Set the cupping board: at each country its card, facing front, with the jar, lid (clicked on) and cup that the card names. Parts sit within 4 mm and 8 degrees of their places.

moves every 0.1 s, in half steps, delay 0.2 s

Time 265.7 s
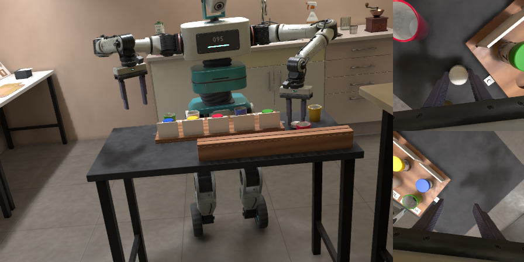C521 R425619638500600500416500446074e385563701 L595658644500600500415500553047e643568698

L461410505
L440424508
L419450511
L404474513
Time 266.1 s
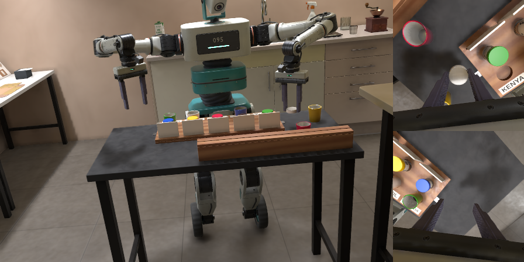C521 R425619638500600500416500446074e385563701 L585638645500600499415500553047e641560696

L397490514e448480442
L396498513e442482441
L394498514e435486443
L394498514e429490445
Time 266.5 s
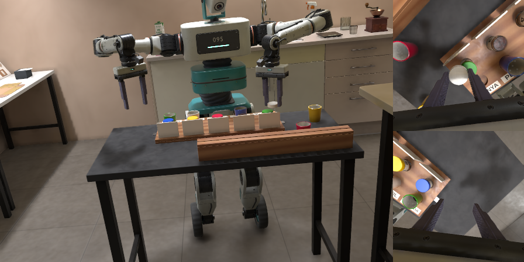C521 R425619638500600500416500446074e385563701 L562636648501600500415500553047e629556684

L396500513e425492449
L403504512
L430518509
L460530506
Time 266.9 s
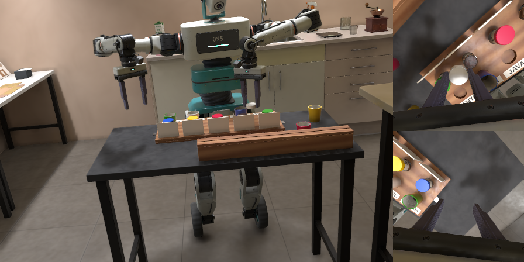C521 R425620638500600500416500446074e385563701 L541636651500600500415500553047e613554672

L484526503
L497514500
L501506499
hold
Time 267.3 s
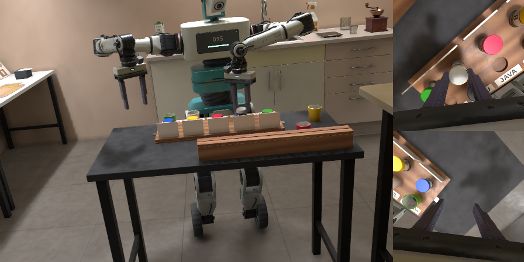C521 R425619638500600500416500446074e385563701 L537641651500600500415500553047e608557669

L500500500
hold
L500500500
L500504500
L501510499
L501516499
L500520500
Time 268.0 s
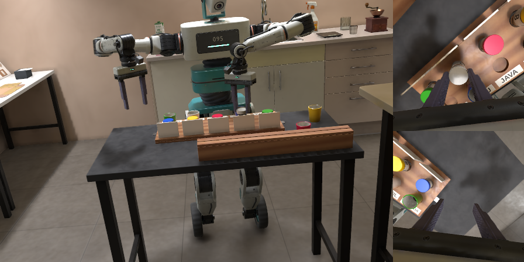C521 R425619638500600500416500446074e385563701 L537642651500600500415500553047e608558669

L500522500
L500524500
L500524500
L501534501
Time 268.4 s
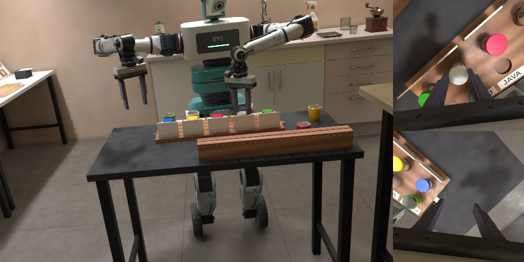C521 R425619638500600500416500446074e385563701 L537645651500600500415500553047e608559669

L500532500
hold
hold
L501522501
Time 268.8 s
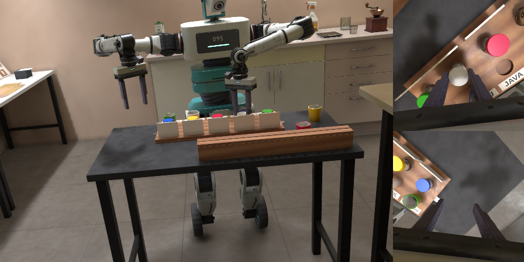C521 R425619638500600500416500446074e385563701 L537647651500600499415500553048e608561668

L501518501
L501504501e497496500
L501488501e500486503
L501486501
hold
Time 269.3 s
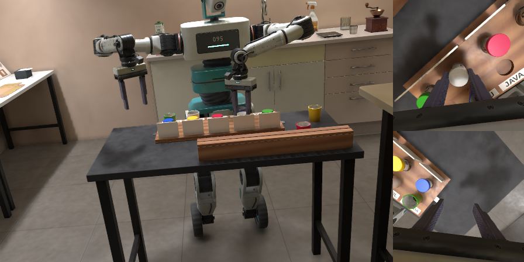C521 R425620638500600500416500446074e385563701 L538646651500600500415500553047e608559669

L500496500
hold
hold
hold
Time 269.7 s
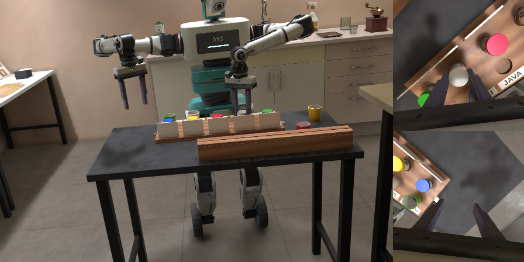C521 R425619638500600500416500446074e385563701 L538645651500600500415500553047e608559669

L500508500
L500514500500500500517
hold
hold
hold
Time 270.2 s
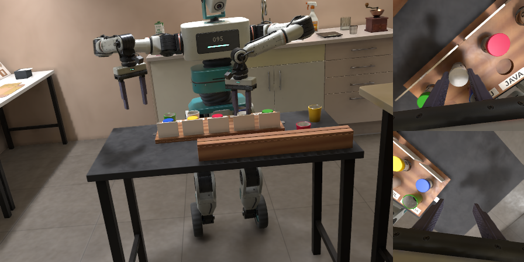C521 R425619638500600500416500446074e385563701 L538647651500600500415500553055e608560669

hold
hold
L500482500
L503462497
L522448483
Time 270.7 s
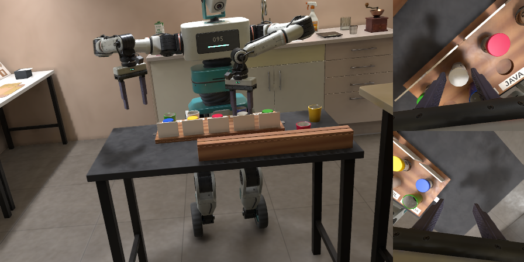C521 R425619638500600500416500446074e385563701 L538646651500600500415500553064e608559669

L547444466500500500512
L568460450
L581482438e545498527
L586498434e540504523
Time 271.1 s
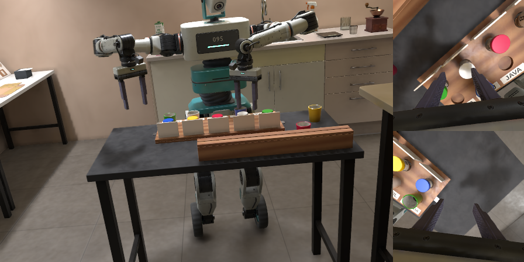C521 R425619638500600500416500446074e385563701 L547635645500600500415500553064e615555673

L589502434
L589506434
L589508434
L586510434
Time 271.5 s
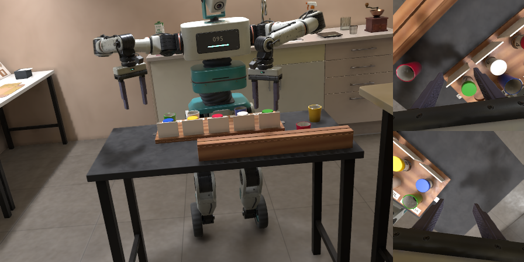C521 R425619638500600500416500446074e385563701 L566635630499600500415499553076e623558678

L584514435
L586518437e500512497
L580522439e495510494
L559524455
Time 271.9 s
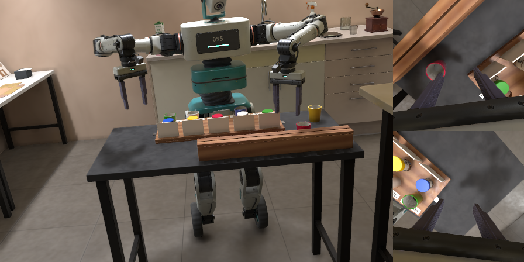C521 R425620638500600500416500446074e385563701 L587639615499600500415499553076e625561679

L535526474
L513516488
hold
hold
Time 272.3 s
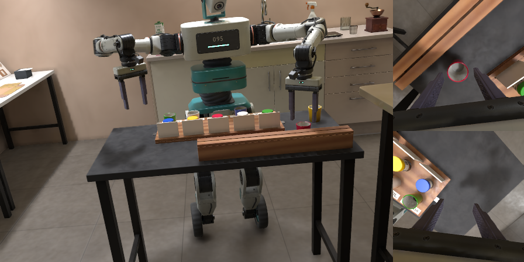C521 R425619638500600500416500446074e385563701 L594643610499600500415499553076e624564678

hold
L500518500
L500536500
L500542500
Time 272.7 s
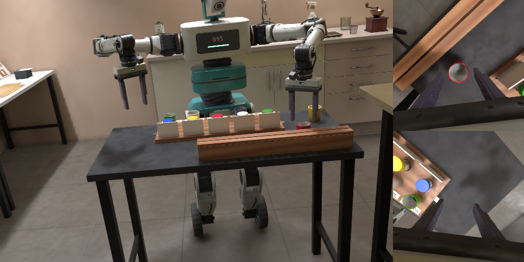C521 R425619638500600500416500446074e385563701 L594645610500600500415500553076e624565678

L500534500
L499520501
hold
hold
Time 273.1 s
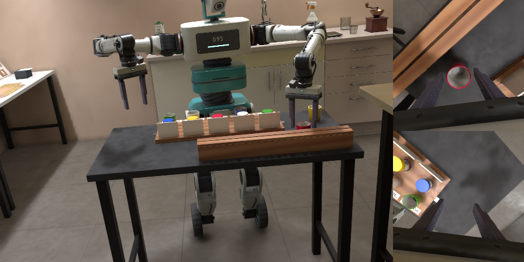C521 R425619638500600500416500446074e385563701 L594651610500600500415500553076e624568677

L500500500500500500478
hold
hold
hold
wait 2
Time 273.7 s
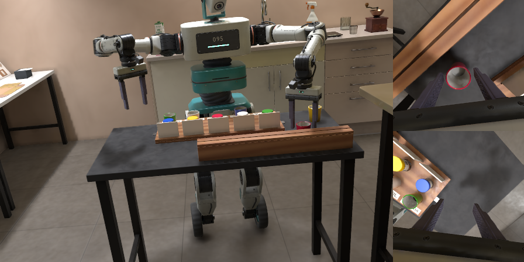C521 R425619638500600500416500446074e385563701 L594651610500600500415500553059e624568677

hold
hold
L500480500
L500458503
L496432517
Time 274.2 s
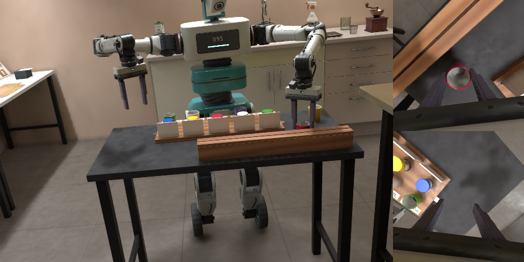C521 R425619638500600500416500446074e385563701 L594650610500600500415500553057e624568677

L491418538e524452527
L485422561
L478436581
L472450592
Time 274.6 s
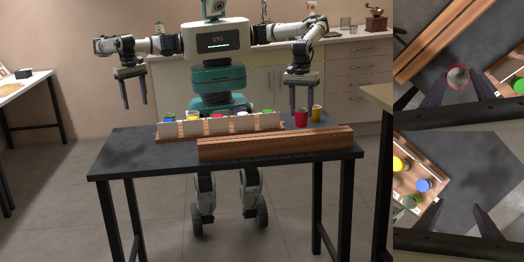C521 R425619638500600500416500446074e385563701 L592634618500600499415500553057e629559683

L469460597
L466470600e527482540
L460480600
L456496601
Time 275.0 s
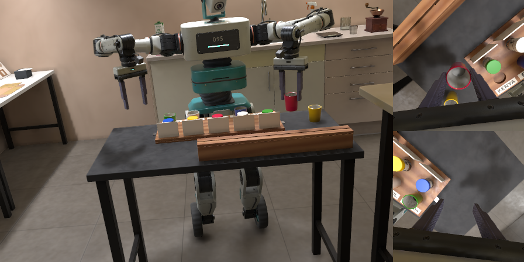C521 R425619638500600500416500446074e385563701 L585625638500600499415501553057e637555693

L453508598
L449526593
L447542585e495500491
L448558574
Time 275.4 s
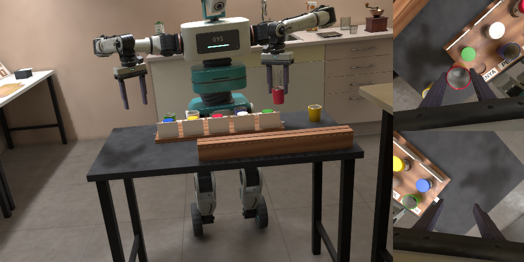C521 R425619638500600500416500446074e385563701 L575627659500600499415501553057e640555697

L453568558
L470562538
L486546518
L495528507
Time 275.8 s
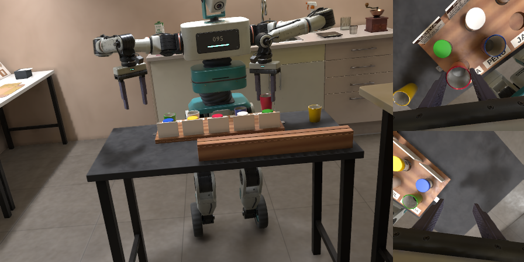C521 R425620638500600500416500446074e385563701 L566640672500600500415500553057e637558691

L499514501
hold
hold
hold
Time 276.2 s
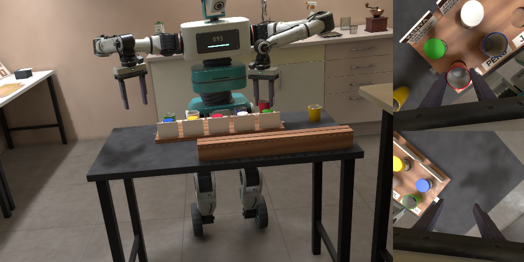C521 R425619638500600500416500446074e385563701 L565644672500600500415500553057e636560690

L500504500
L500510500
L500514500
L500516500
L500518500
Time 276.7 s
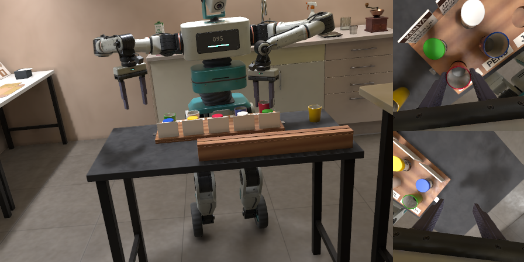C521 R425619638500600500416500446074e385563701 L565646672500600500415500553057e636561690

L499518501
L499512499
hold
L500500500
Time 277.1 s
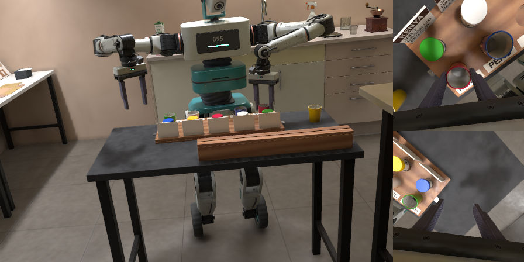C521 R425619638500600500416500446074e385563701 L565649672500600500415500553057e636563689

hold
L500500500500500500517
hold
hold
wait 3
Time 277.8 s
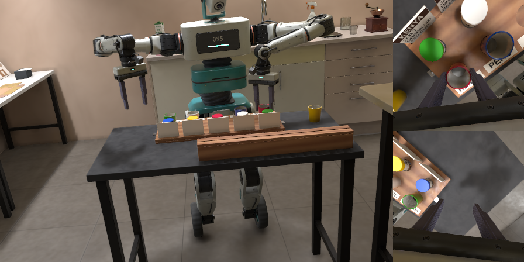C521 R425619638500600500416500446074e385563701 L565649672500600500415500553073e636563689

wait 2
L500482500
L504460499500500500503e501474510
L522440494
L544434490501500499500
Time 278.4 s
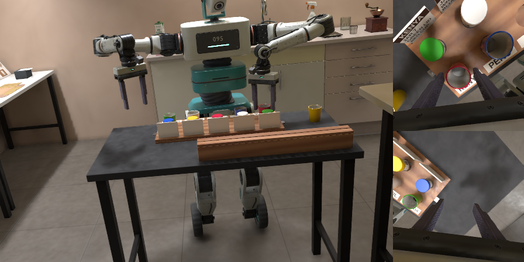C521 R425619638500600500416500446074e385563701 L565647672500600500415500553074e636560690

L575456482504500496500
L596484473504500496500
L606502472506500497500
L606508472506500495500
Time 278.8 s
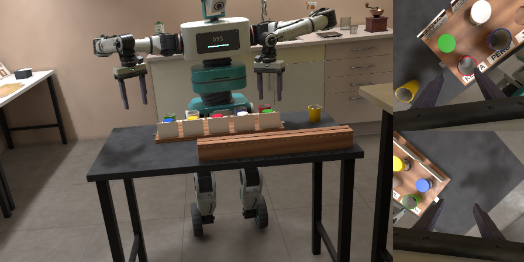C521 R425619638500600500416500446074e385563701 L577636669501600501415500553077e645559703

L606508472506500495500e521510548
L608506471506500495500
L606508472505500493500
L598514474503500495500
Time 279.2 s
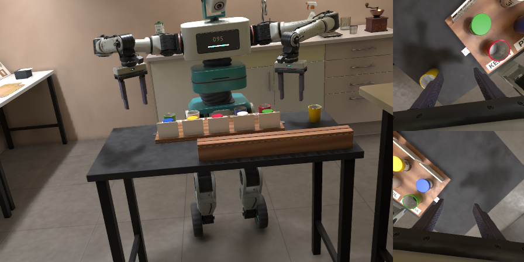C521 R425620638500600500416500446074e385563701 L603637663503600507415499553077e650563715

L569522481502500496500
L539528489
L516520494
hold
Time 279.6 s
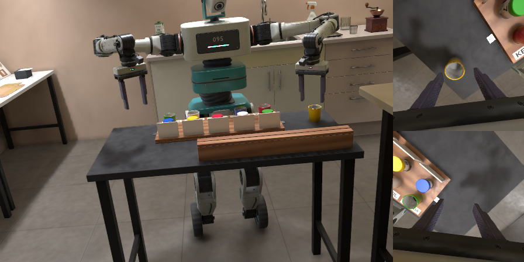C521 R425619638500600500416500446074e385563701 L618641659505600509415499553077e652565718

hold
hold
L497518500
L496538501
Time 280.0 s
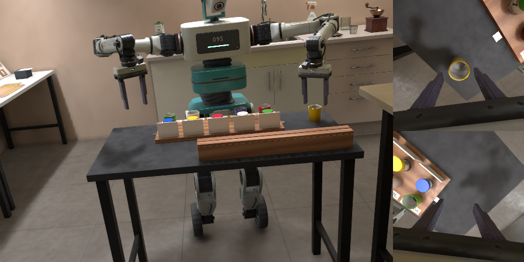C521 R425619638500600500416500446074e385563701 L619642659505599509415500553077e652566718

L497542503
L499534501
L500520500
hold
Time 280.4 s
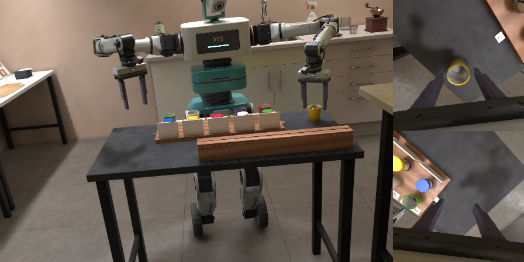C521 R425619638500600500416500446074e385563701 L619649659506599509415500553077e651567717

hold
L500500500500500500477
hold
hold
hold
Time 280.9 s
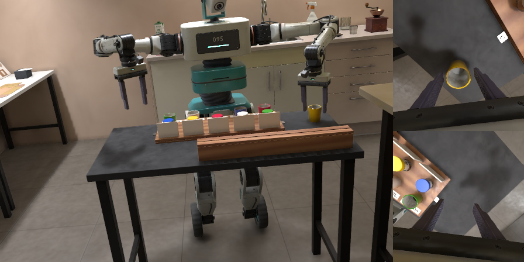C521 R425619638500600500416500446074e385563701 L619651659506599509415500553069e651568717

hold
hold
L500480500
L493460501
L464442505e496480493
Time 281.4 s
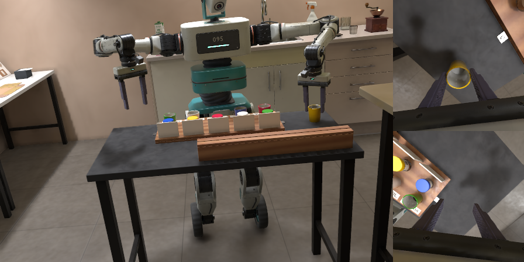C521 R425619638500600500416500446074e385563701 L619651659506599509415500553057e651567717

L436434509e490472477
L416436511e484468464
L404448513e477466453
L397458514
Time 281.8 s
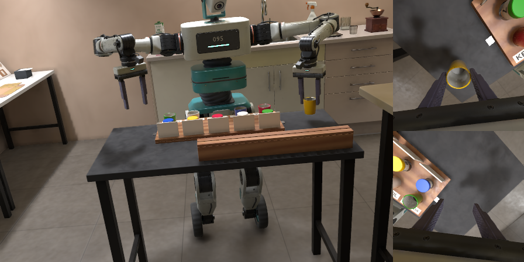C521 R425620638500600500416500446074e385563701 L607637660506599508415501553057e650562713

L396464515
L394470514
L393474515
L390480515e442468432
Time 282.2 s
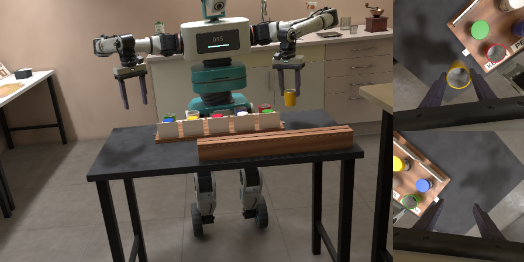C521 R425619638500600500416500446074e385563701 L584628663506599508415501553057e642555699

L390484515e432466432
L390488515e423468435
L390492515
L390494515
